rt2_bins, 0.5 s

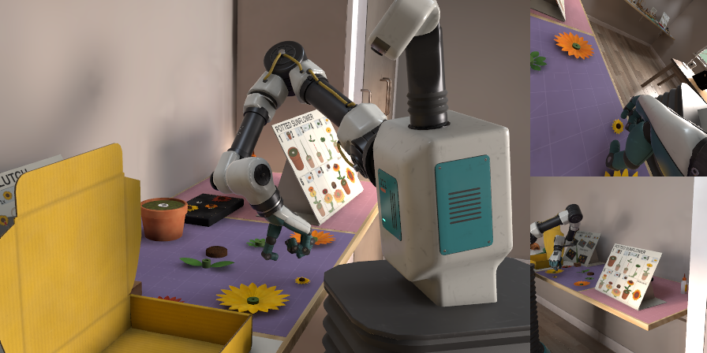R 203 -301 47, 5 0 -100, -98 -20 -4, 27, tips 16 18 107, 16 76 108, 6 44 74, -10 40 66, -21 40 59. Base. Camera 544 1040 573, -20 -95 -24, -98 21 2

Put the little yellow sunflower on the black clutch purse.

0 108 138 130 126 135 125 181 128 128 128 128 128 128 128 128 128 128 128 128 128 128 128 128 128 128
